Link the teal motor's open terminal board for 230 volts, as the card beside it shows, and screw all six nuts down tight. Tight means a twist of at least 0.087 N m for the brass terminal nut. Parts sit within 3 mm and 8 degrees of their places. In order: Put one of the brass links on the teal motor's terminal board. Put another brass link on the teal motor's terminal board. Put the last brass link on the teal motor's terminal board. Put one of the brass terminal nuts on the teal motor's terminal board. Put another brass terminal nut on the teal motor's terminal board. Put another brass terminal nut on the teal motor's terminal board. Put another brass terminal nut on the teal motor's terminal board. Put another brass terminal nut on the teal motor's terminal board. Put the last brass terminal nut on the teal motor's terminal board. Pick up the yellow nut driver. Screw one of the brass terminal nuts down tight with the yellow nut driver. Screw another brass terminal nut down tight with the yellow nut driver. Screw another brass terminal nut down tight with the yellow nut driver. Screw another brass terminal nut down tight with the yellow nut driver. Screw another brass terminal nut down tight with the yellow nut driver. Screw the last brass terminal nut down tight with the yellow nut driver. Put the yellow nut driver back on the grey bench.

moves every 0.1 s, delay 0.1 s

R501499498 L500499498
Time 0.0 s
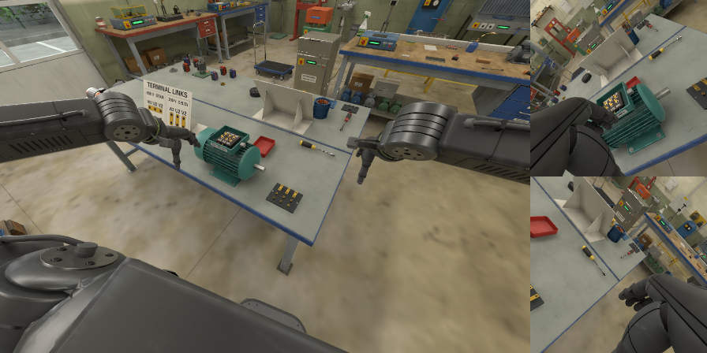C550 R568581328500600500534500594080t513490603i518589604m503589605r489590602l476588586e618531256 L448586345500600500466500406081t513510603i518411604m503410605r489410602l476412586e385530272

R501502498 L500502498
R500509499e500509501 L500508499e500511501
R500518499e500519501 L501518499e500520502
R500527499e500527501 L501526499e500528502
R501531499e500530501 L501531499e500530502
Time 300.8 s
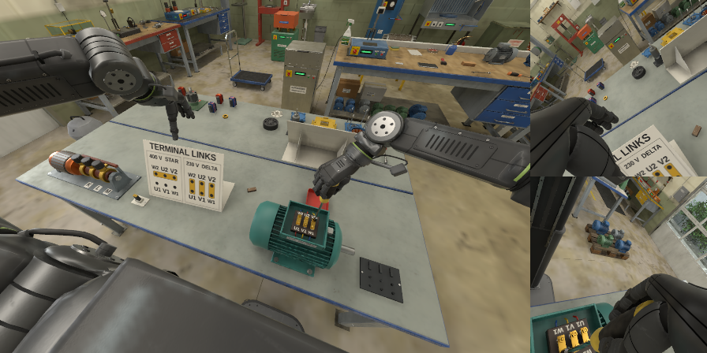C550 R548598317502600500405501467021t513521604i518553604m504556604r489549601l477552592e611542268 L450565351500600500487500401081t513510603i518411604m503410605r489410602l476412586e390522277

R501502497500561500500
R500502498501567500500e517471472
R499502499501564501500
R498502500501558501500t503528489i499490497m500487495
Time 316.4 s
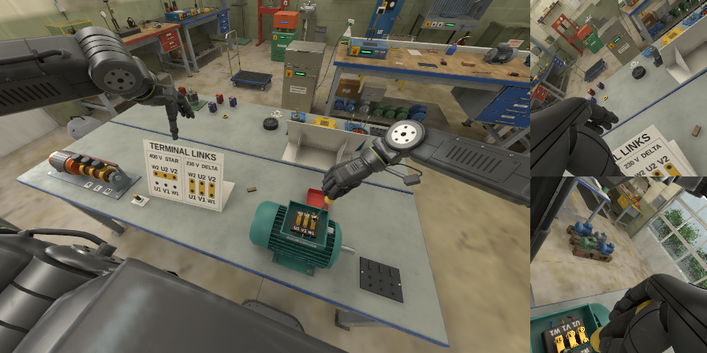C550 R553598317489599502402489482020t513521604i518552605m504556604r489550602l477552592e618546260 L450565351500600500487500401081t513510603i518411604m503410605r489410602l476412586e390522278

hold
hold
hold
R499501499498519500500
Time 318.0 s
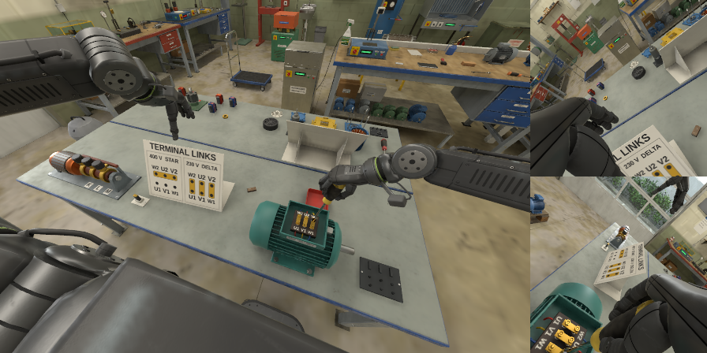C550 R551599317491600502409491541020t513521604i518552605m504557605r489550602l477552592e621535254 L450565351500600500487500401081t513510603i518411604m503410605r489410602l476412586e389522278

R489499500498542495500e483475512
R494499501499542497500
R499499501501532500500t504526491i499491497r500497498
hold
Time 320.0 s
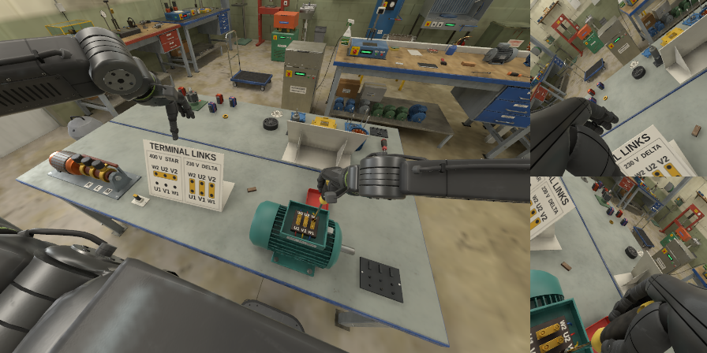C550 R546599319500600500480500598021t510520604i518552604m505557604r489551602l477552592e613526261 L450565351500600500487500401081t513510603i518411604m503410605r489410602l476412586e390522278

R502499498501480500500
R502499498500488500500t507527490i499490497r500498499
R501496498500495500500t504527490i499487496m500484494l500498500
R500489498
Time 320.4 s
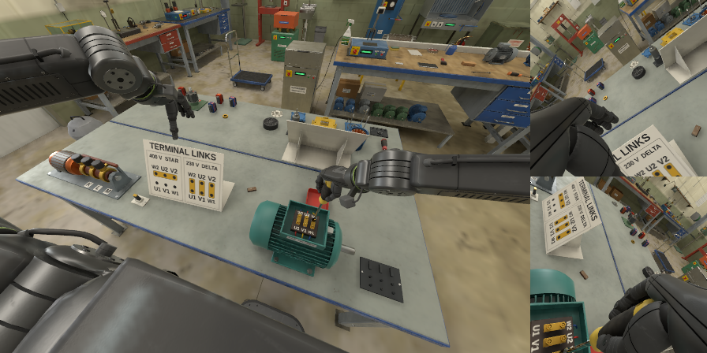C550 R547599318500600500455500590020t517522604i518553605m504556604r489548601l477552592e615525258 L450565351500600500487500401081t513510603i518411604m503410605r489410602l476412586e390522278

R499484498500494500500
R496484495500478500500
R493487493500462500500t499529489i499486495m500489497r501500500e504502497
R492495491500450500500t495528488m500491497e509527502
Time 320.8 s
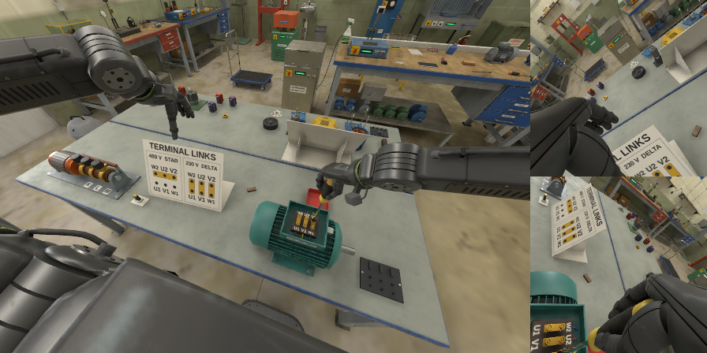C550 R546595318501600499446501584019t521522604i518553605m504555605r489547600l477550592e615522256 L450565351500600500487500401081t513510603i518411604m503410605r489410602l476412586e389522277

R492498493500444501500e508545510
R492499493500440502500t496527489i498485494m501488495e501548517
R492498493499438502500e491540524
R491498492499438502500e481529530
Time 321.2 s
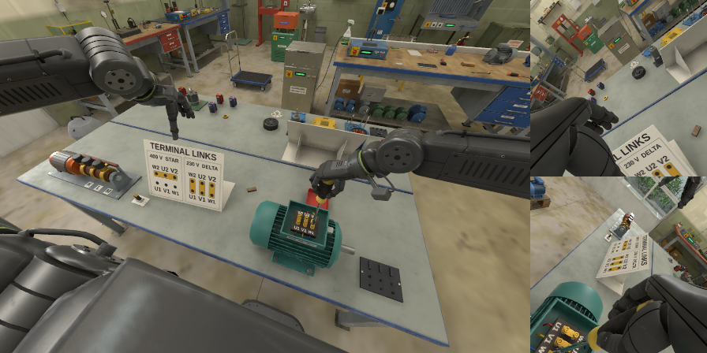C550 R544594316502600500407502537018t518524604i518553605m502557606r489549601l477550592e617533259 L450565352500600500487500401081t513510603i518411604m503410605r489410602l476412586e390522278

R490497492499442501500e475518532
R492498493500459501500e478507525
R495498495500478501500
hold
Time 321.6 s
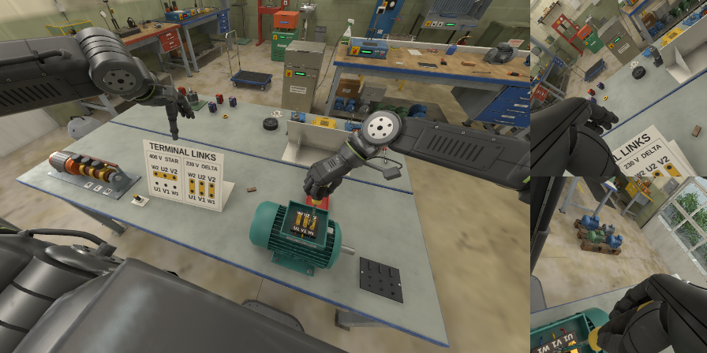C550 R541594314500600500404501472019t517524604i517553605m502557606r489549601l477550592e611540268 L450565351500600500487500401081t513510603i518411604m503410605r489410602l476412586e389522278

hold
R502500498
R501501498t497526490r500498500
R502505498503500502500
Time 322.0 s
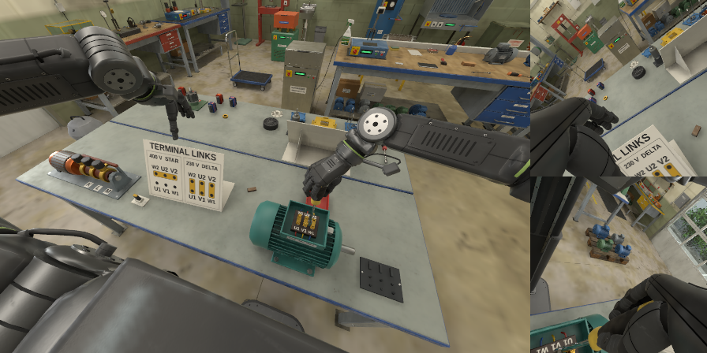C550 R540593314500600500406500466019t517524604i517553605m502557606r489549601l477550592e610540269 L450565351500600500487500401081t513510603i518411604m503410605r489410602l476412586e390522278

R502510497505500505500
R503511497505499505500i500486495m502486495r501497499
R503508498503503503500
R501504498501522501500
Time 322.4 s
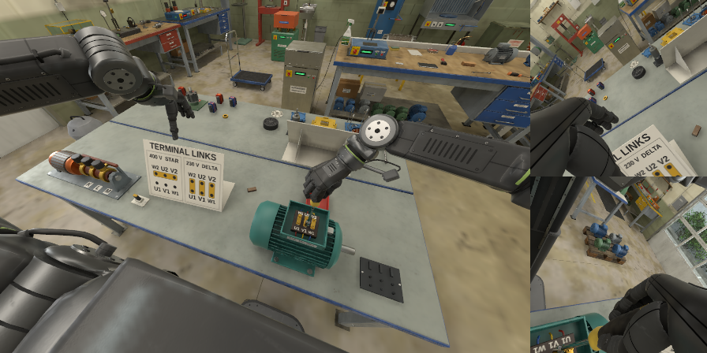C550 R541596314496600504406498466019t516523604i518553605m503557606r489549602l477550592e612542267 L450565351500600500487500401081t513510603i518411604m503410605r489410602l476412586e390522278

R499503498500543500500e516484479
R498503497500556499500t499527489i498488496
R498502497500560500500
R498502498501556501500
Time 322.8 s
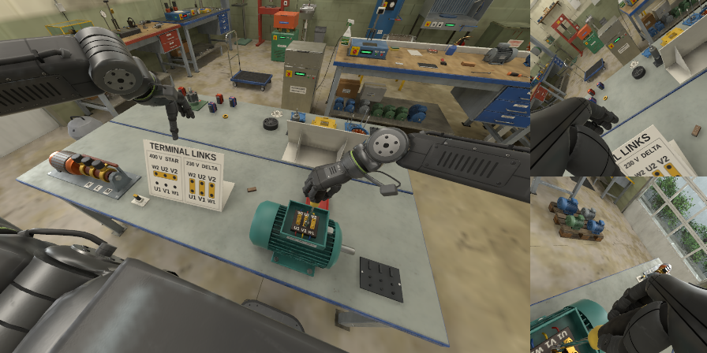C550 R541597314499600507400499503019t516523604i519552605m504557606r490549601l477550592e616538262 L450565351500600500487500401081t513510603i518411604m503410605r489410602l476412586e390522278

R498502498500550502500e491460495
R497503498500546501500e497488500
R498503498500550501500
R499502501501558500500
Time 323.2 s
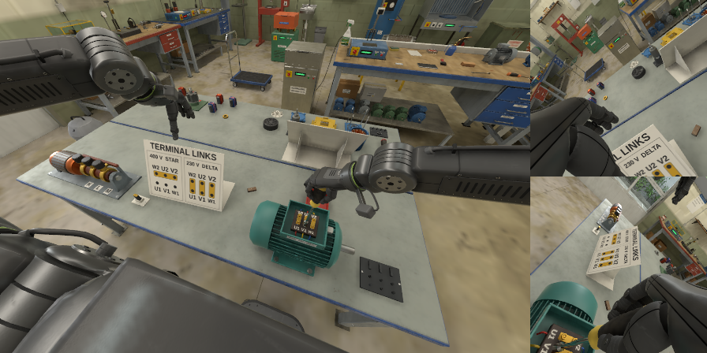C550 R540597314502600507417498555019t516523604i519552605m504557606r490549601l477550592e615525259 L450565352500600500487500401081t513510603i518411604m503410605r489410602l476412586e390522279

R500502503502565501500
R498502504502567501500e462498539
R498502503501568500500e442471542
R498502503501567499500e424449539
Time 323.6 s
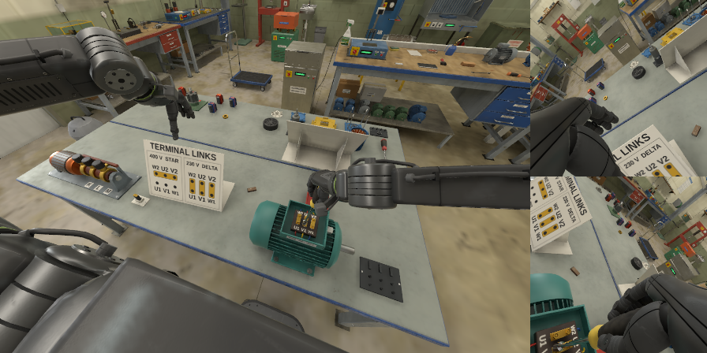C550 R539597314506600503470499595019t516523604i519552605m504557606r490549601l477550592e610530267 L450565352500600500487500401081t513510603i518411604m503410605r489410602l476412586e390522279

R500502502501568498500t500527489r500496498e413444530
R502501502501567498500e409448520
R503496501501552498500e425458507
R503490500501530499500e450466496
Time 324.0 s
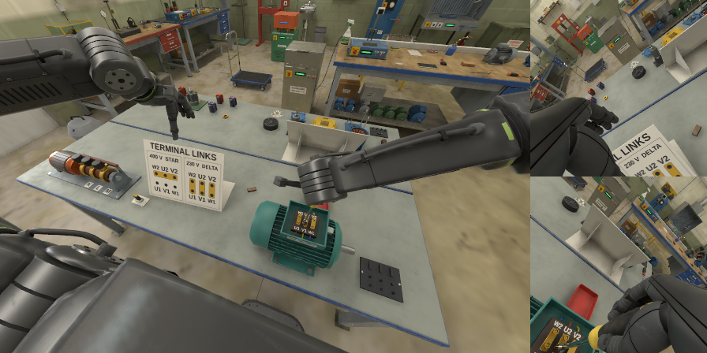C550 R539597315506600498555498584019t516523604i519552605m504557606r489548601l477550592e585512277 L450565352500600500487500401081t513510603i518411604m503410605r489410602l476412586e390522278

R503488499501497499500e483474487
R502490497500467500500e515484483
R501495494500445500500e551506484
R501497494500436500500e568517481
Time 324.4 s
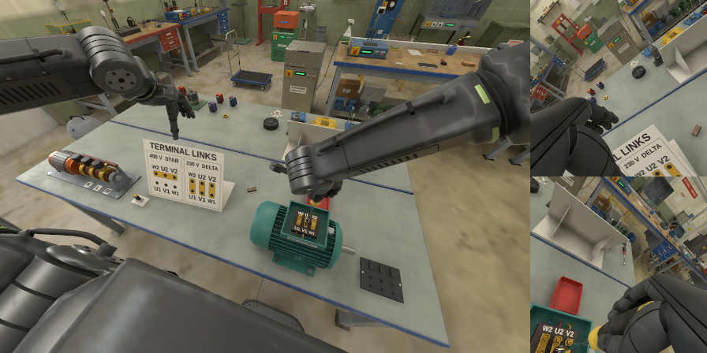C550 R540594315507600498563497577019t516523604i519552605m504557606r489548601l477550592e575502274 L451565351500600500487500401081t513510603i518411604m503410605r489410602l476412586e391521277

R501498495501433500500
R502499496501433500500
R502499495500433500500e553517469
R502499494499433501500t501527489m500486494r501497499e539511472
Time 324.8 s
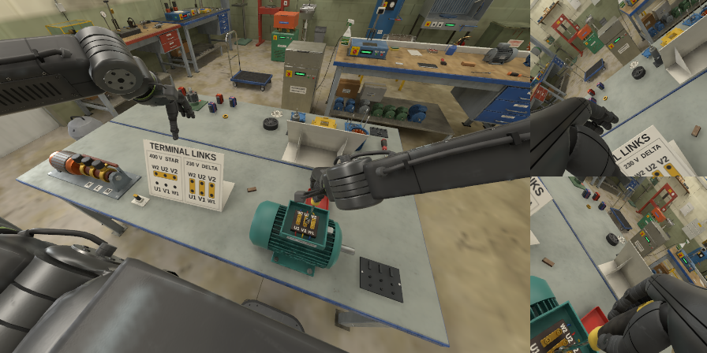C550 R539594315507600503492498600019t516523604i519552605m504557606r489548601l477550592e596508266 L450565351500600500487500401081t513510603i518411604m503410605r489410602l476412586e389522278

R502498495500443501500e516496480
R502497498501457502500e491478490
R502497501502470502500e492487496
R501497502502476502500
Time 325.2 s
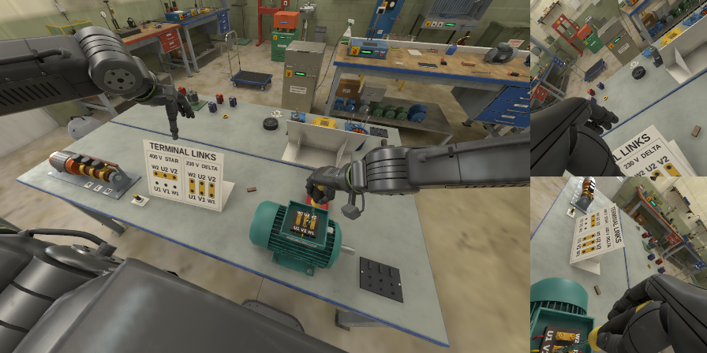C550 R539594313505600505434500575018t518523604i519552605m502557606r489548601l477550592e604507259 L450565351500600500487500401081t513510603i518411604m503410605r489410602l476412586e389522278

R501498501501477501500
R502499499500474500500e540562500
R505500498500462500500t498526490i498487495m502486494
R506500498500448500500
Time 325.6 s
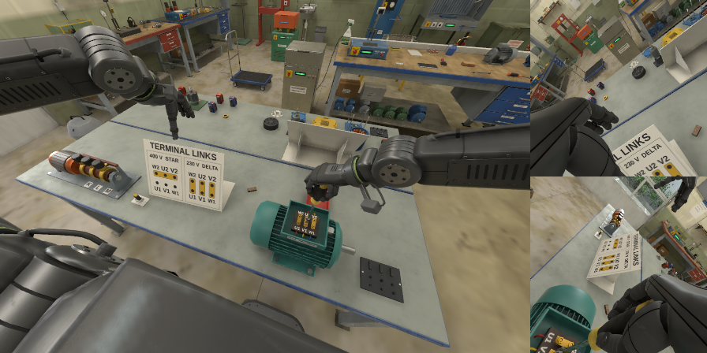C550 R540593314502600507413498549018t518523604i519552605m502556606r490548601l477550592e611516258 L450565351500600500487500401081t513510603i518411604m503410605r489410602l476412586e390522278

R505499498500438501500
R503498499500437502500
R500498499500454502500
R499499499
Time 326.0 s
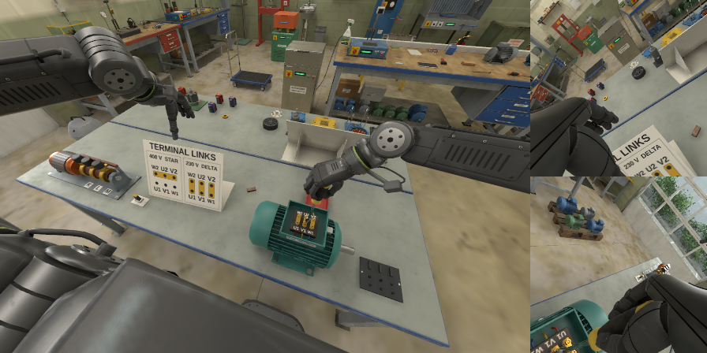C550 R541593314497600506401498486019t518523604i518553605m503556606r490547601l477550592e614537264 L450565351500600500487500401081t513510603i518411604m503410605r489410602l476412586e389522278

hold
R501500497500498500500
hold
Rt497526489
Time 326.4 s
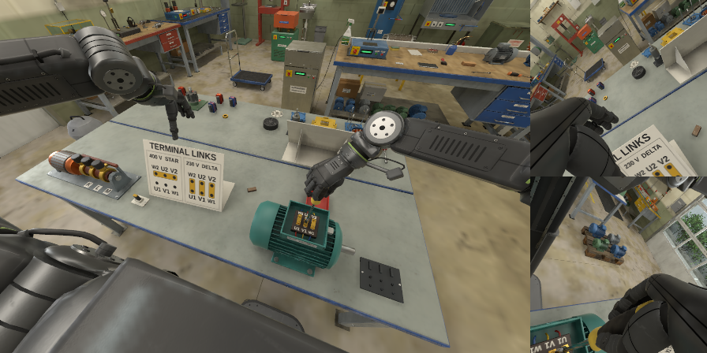C550 R541593314495600505406497465019t518523604i518553605m503556606r490547601l477550592e612541266 L450565351500600500487500401081t513510603i518411604m503410605r489410602l476412586e390522277

R500500499
R499505500499500498500
R499511499
R500512499499500498500
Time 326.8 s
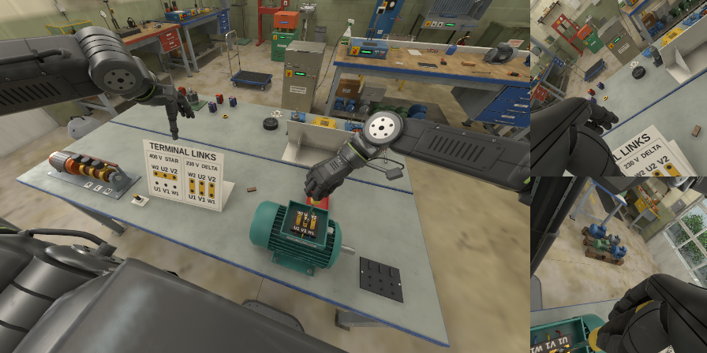C550 R541593314495600505406497465019t518523604i518552605m503556606r490547601l477550592e612541267 L450565351500600500487500401081t513510603i518411604m503410605r489410602l476412586e389522278

R500509498500504499500e499500501
R500504498500523499500e508491490
R499502498500543499500e515480480
R499502498500557500500
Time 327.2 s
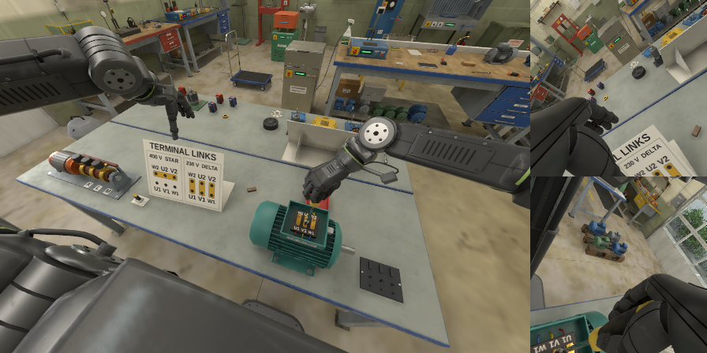C550 R540597314497600504405498468019t517523604i518552605m503556606r490547601l477550592e612541267 L450565351500600500487500401081t513510603i518411604m503410605r489410602l476412586e390522278

R499502499501561500500e503452481
R498502499501557501500t497527490i499489496
R498502498501549501500e482446495
R498502497500543501500e490476499
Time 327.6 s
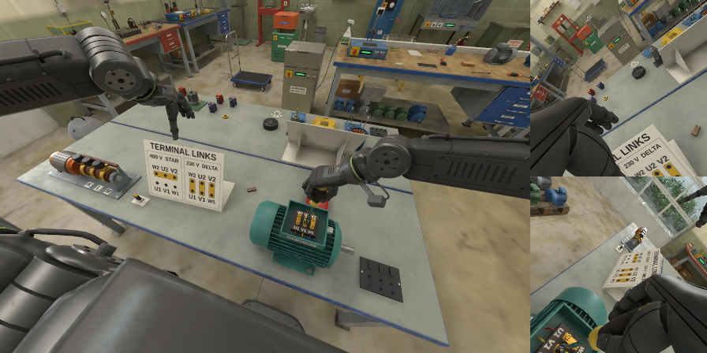C550 R540597315502600505408500538019t517522604i518552605m503556605r490547600l477550592e613526261 L450565352500600500487500401081t513510603i518411604m503410605r489410602l476412586e389522279

R498502498500545501500e501507503
R500502501500554501500
R501501503502563501500
R500501503502567501500e474509532
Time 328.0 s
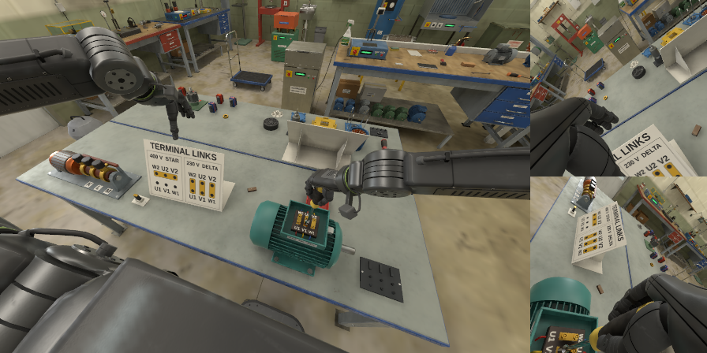C550 R539597314504600502441501581019t516522604i518551605m503556605r490547600l477550592e612522261 L450565352500600500487500401081t513510603i518411604m503410605r489410602l476412586e390522278

R499501503502568500500e453488538
R498502503501567499500e433465537
R499502502501567498500e417451530
R501501501501568498500e409449520
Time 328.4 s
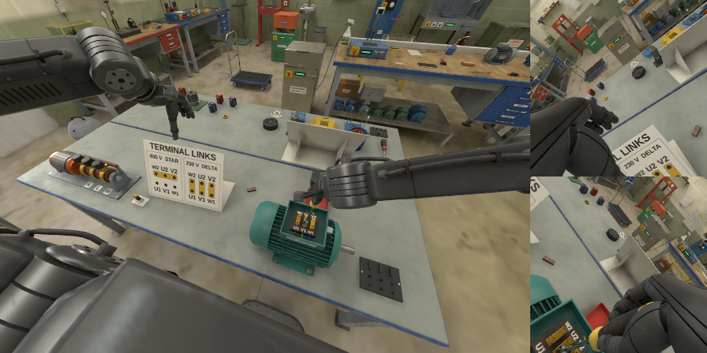C550 R539597315504600499516500599019t516522604i518551605m504556605r489548601l477550592e599520272 L450565352500600500487500401081t513510603i518411604m503410605r489410602l476412586e389522278

R503497501501557498500e420457508
R503491500501536499500e448468498
R503488499501504499500t499528489i499490497m501487495
R502489497501471500500e519491487
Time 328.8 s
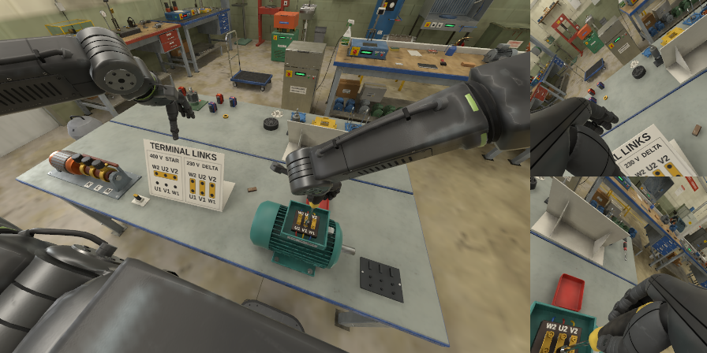C550 R540597316504600497574499568019t516522604i518552605m504556605r489548601l477550592e575505276 L450565351500600500487500401081t513510603i518411604m503410605r489410602l476412586e391521278

R501494495500448500500e548506485
R500497495500437500500
R501498495500433500500
R500499495501432500500
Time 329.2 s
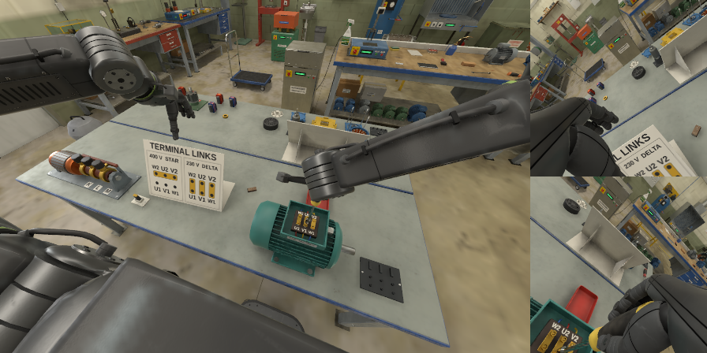C550 R539594315505600498545499589019t516522604i518552605m504556606r489548601l477550592e585504271 L450565351500600500487500401081t513510603i518411604m503410605r489410602l476412586e390521278

R501499495500432501500e558523471
R501499494500432501500e550524474
R503499495500438501500e528509480
R503498498501448502500e515505489
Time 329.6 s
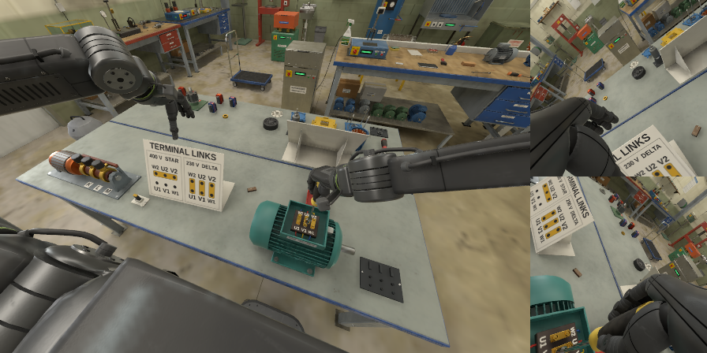C550 R539594314505600501458501591019t516522604i518552605m504556606r489548601l477550592e603510262 L450565351500600500487500401081t513510603i518411604m503410605r489410602l476412586e390522278

R502497501502457502500e520523495
R501497501502460502500e530551499
R502498499500454501500
R504499498499446501500
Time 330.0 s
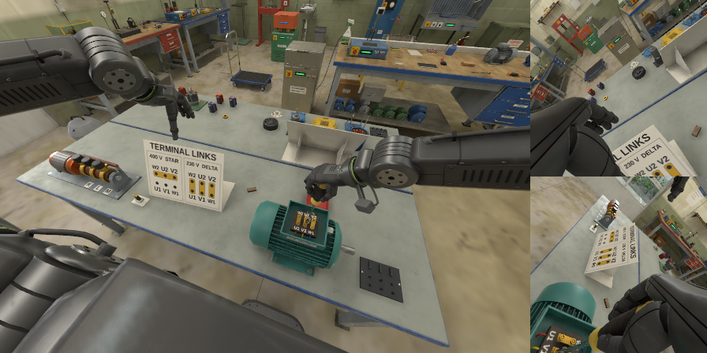C550 R540594314503600505416500554019t516522604i518552605m504556606r489548601l477550592e611517259 L450565351500600500487500401081t513510603i518411604m503410605r489410602l476412586e390522278

R505499497499438501500t500528489i499489496
R504498498499436502500e487541527
R501498498500450502500
R499498499500471502500
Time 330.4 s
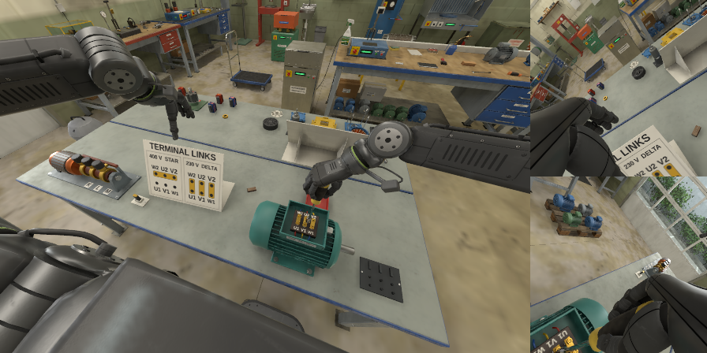C550 R540594314500600505401500489019t516522604i518552605m504556606r489548601l477550592e613537264 L450565351500600500487500401081t513510603i518411604m503410605r489410602l476412586e389522278

hold
hold
hold
hold
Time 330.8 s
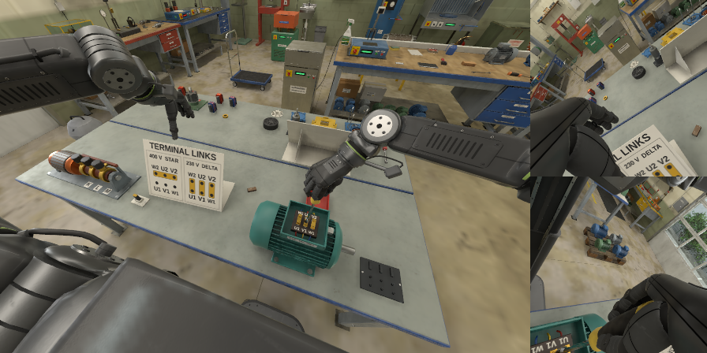C550 R541593314497600504406498465019t516522604i518552605m504556606r489548601l477550592e611540267 L450565351500600500487500401081t513510603i518411604m503410605r489410602l476412586e390522277

hold
hold
R500500499
hold
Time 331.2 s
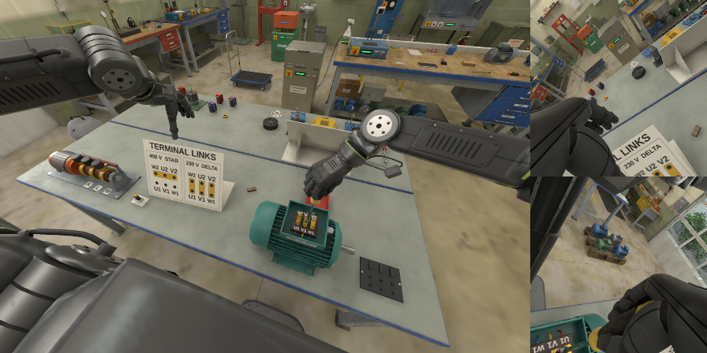C550 R540593314497600504406498465019t516522604i518552605m504556606r489548601l477550592e611540268 L450565351500600500487500401081t513510603i518411604m503410605r489410602l476412586e389522278

hold
hold
R501505498
R501510498
R501512498
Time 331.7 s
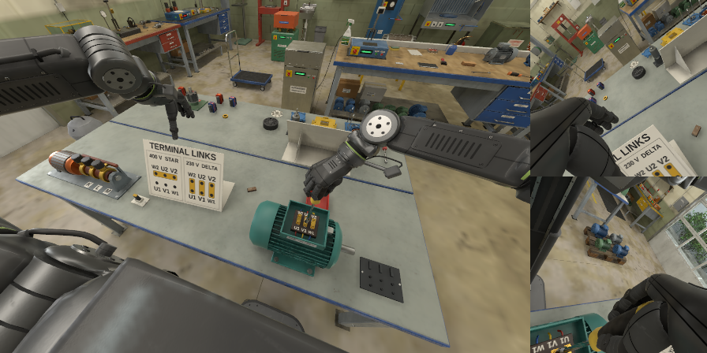C550 R540594314497600504406499465019t516522604i518552605m504556606r489548601l477550592e611540268 L450565351500600500487500401081t513510603i518411604m503410605r489410602l476412586e390522278

R501509498500504500500
R500505498500523499500e509495490
R499503497500543499500e515481480
R498502497500557499500t501527489i499490496r500497499
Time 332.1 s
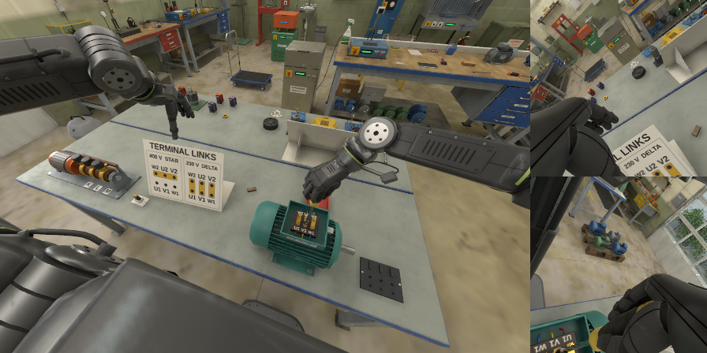C550 R541597314498600504404499472019t516522604i518552605m504556606r489548601l477550592e612541267 L450565351500600500487500401081t513510603i518411604m503410605r489410602l476412586e390522278

R498502498501561500500
R498502499501557501500e490442489
R498502498500550502500e484448495
R498502497500544502500e491476499
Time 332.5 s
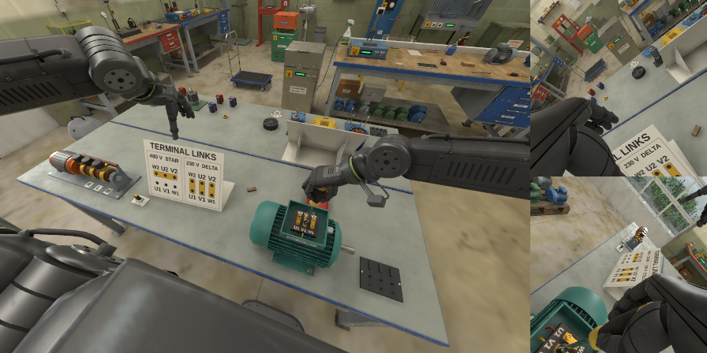C550 R540597315503600505408501539018t518523604i518552605m504556605r489547600l477550592e614527261 L450565352500600500487500401081t513510603i518411604m503410605r489410602l476412586e390522279

R498502498500547501500
R499502500501555500500
R500502503501563500500
R499501504502567501500e472509533
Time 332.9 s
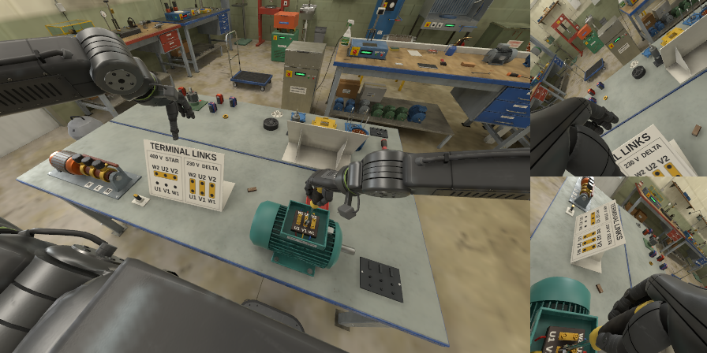C550 R539598314504600502442501582018t518523604i519552605m504556605r489546600l477550592e612523262 L450565352500600500487500401081t513510603i518411604m503410605r489410602l476412586e390522278

R498501504502568501500e451488538
R498501502501568500500t498527490r501498499e432463535
R500501502501568499500e417451529
R502501501500568498500e409450519
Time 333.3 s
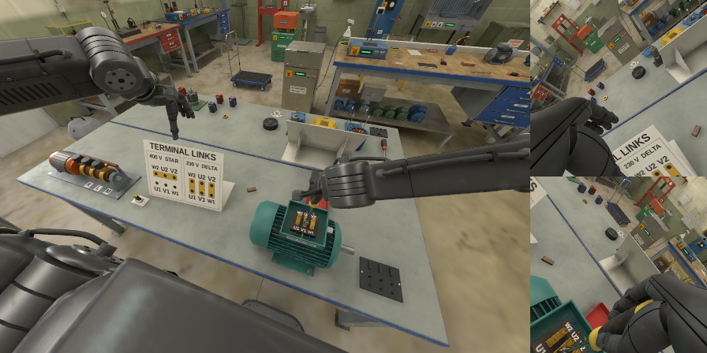C550 R538597315503600499508500600018t518523604i519552605m504556605r489546600l477550592e598520273 L450565352500600500487500401081t513510603i518411604m503410605r489410602l476412586e389522278

R503497501501554498500e422458507
R503490500501533498500
R502488499501500499500
R502490497500469500500
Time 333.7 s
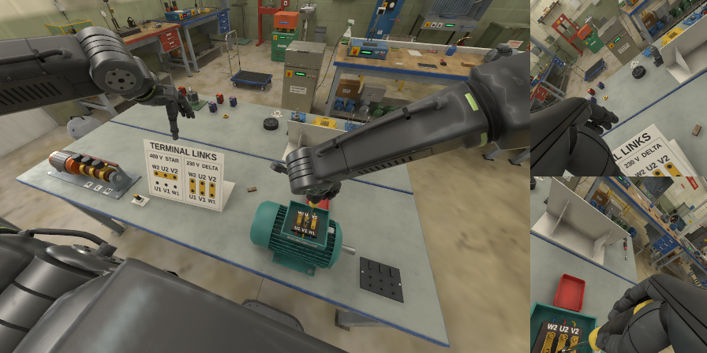C550 R540597316503600497574500568019t518523604i519552605m504556605r490547600l477550592e575505276 L450565351500600500487500401081t513510603i518411604m503410605r489410602l476412586e391521278

R501495495500446500500e548505485
R501497494500436500500
R500498494501433500500
R500499494501433500500
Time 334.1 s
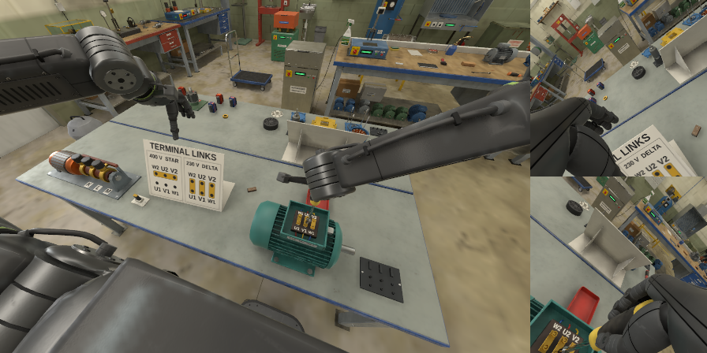C550 R539594316505600499534500594019t518523604i519552605m504556605r490547600l477550592e586505271 L450565351500600500487500401081t513510603i518411604m503410605r489410602l476412586e390521278

R501499494500433500500t497527489e552517471
R502499494500434500500e545519474
R503498495500439501500e527509481
R503498498501448502500e517509489
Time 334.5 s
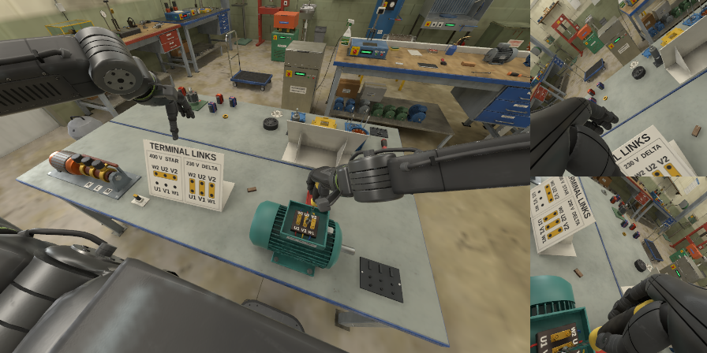C550 R539594314506600501457501590019t518523604i519552605m504556605r490547600l477550592e603510262 L450565351500600500487500401081t513510603i518411604m503410605r489410602l476412586e390522278

R502497500502456502500e522528495
R501498501501459502500e532555499
R503498499500453501500
R505499498499445501500
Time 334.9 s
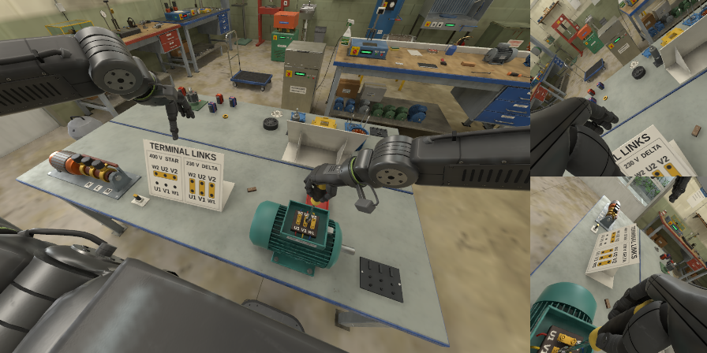C550 R539594314504600504418500558019t518523604i519552605m504556606r490547600l477550592e611518259 L450565351500600500487500401081t513510603i518411604m503410605r489410602l476412586e390522278

R505499498499438502500
R503498498499436502500e486539527
R501498498500452502500
hold
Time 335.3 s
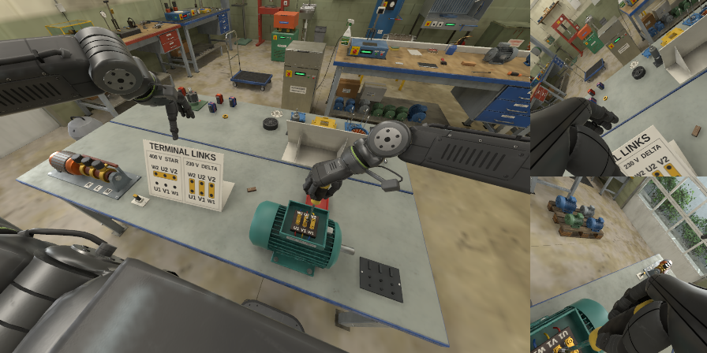C550 R540594314500600504401500488019t518523604i519552605m504556606r490547600l477550592e613537264 L450565351500600500487500401081t513510603i518411604m503410605r489410602l476412586e389522278

R500499498500491501500
R501499498500498500500
hold
R501500498
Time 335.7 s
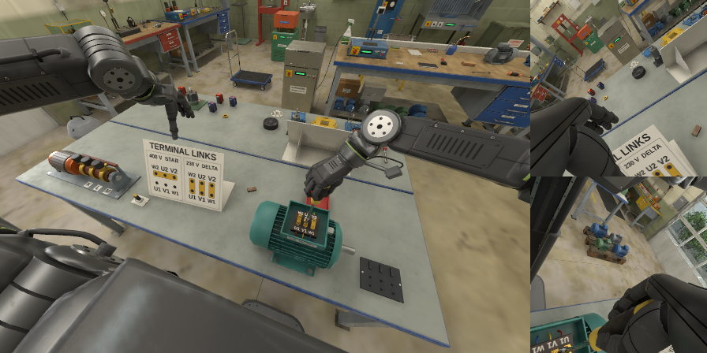C550 R541593314497600504406499465019t518523604i519552605m504556606r490547600l477550592e611540267 L450565351500600500487500401081t513510603i518411604m503410605r489410602l476412586e390522277

R500505499499500499500
R500511499498500498500
R500513499t496527489i498490497m500486494
R500510499500503499500
